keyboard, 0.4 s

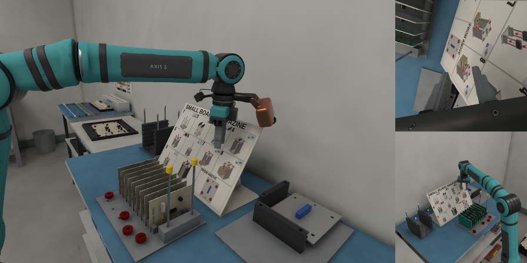R 80 252 655, 0 100 1, 33 -1 94, 36. Base. Camera 463, 1 32 95, 100 -4 0

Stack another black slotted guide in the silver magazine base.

> d73 f28 s75 e16
